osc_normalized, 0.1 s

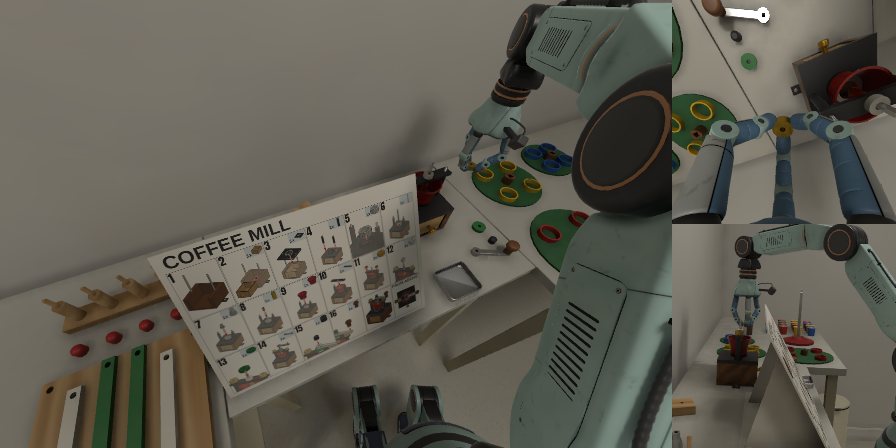R 530 -112 171, -2 4 -100, 48 88 3, 18, tips 0 -18 146, 15 8 146, -15 8 146. Camera 52 209 557, 61 0 -79, -1 -100 0

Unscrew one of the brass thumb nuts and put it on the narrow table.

[0.002, -0.037, -0.091, -0.007, -0.003, -0.287, 0.95, 0.000, 0.000, 0.000, 0.000, 0.000, 0.000, 0.000, 0.000, 0.000]
